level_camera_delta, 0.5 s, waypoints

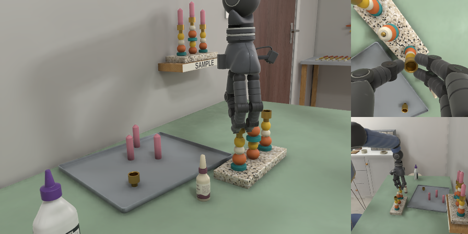R 137 205 670, 0 100 -1, 15 -1 -99, 16, tips 0 -20 176, 15 18 177, -15 19 178. Base. Camera 343, -1 27 96, 100 4 0

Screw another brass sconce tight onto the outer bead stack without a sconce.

R502500500500609499485t500504499i500498499m500495498 B500500500
